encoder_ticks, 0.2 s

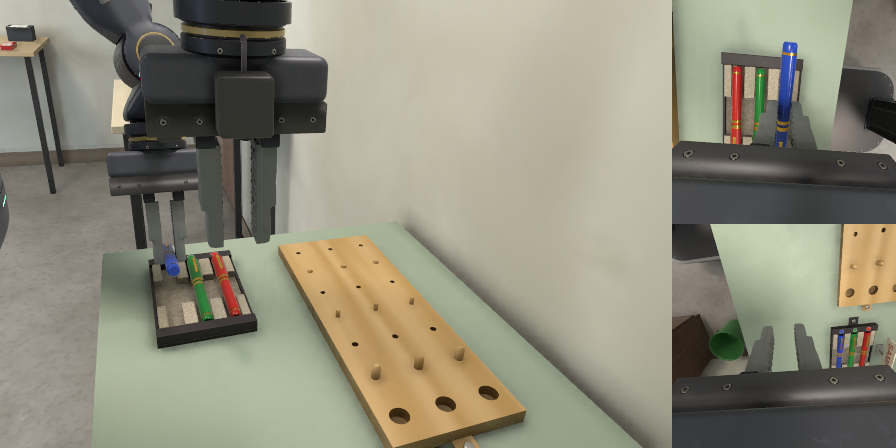R joints 39 17 34 106 -34 62 -78, 409 -325 211, 0 0 -100, 100 -4 0, 22. L joints -58 58 -31 108 55 31 79, 370 -95 72, 0 -31 -95, -100 0 0, 13. Torso joints 544. Base. Camera 347 -657 374, 35 83 -43, 93 -36 6
2496,2241,2435,3249,1666,2757,1159,22,1385,2713,1695,3278,2673,2396,2951,13,544,0,0,2048

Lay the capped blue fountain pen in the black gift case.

2496,2240,2435,3249,1666,2757,1159,22,1267,2828,1580,3213,2566,2489,3133,10,543,0,0,2048
